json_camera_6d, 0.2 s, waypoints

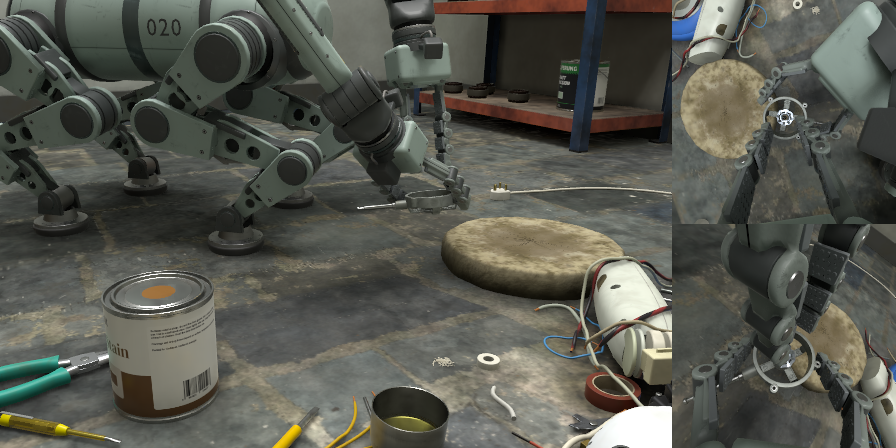R 142 -36 931, 51 48 71, 80 3 -60, 90. L 137 -97 924, 13 99 8, -93 15 -35, 36. Camera 361, 1 -95 -31
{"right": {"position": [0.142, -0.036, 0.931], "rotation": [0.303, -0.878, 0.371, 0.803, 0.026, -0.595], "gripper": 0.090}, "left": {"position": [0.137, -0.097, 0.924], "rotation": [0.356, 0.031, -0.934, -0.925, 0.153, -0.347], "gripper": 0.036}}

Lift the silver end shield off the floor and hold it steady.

{"right": {"position": [0.142, -0.036, 0.930], "rotation": [0.305, -0.878, 0.369, 0.800, 0.026, -0.599], "gripper": 0.081}, "left": {"position": [0.138, -0.089, 0.924], "rotation": [0.359, 0.025, -0.933, -0.924, 0.150, -0.352], "gripper": 0.036}}
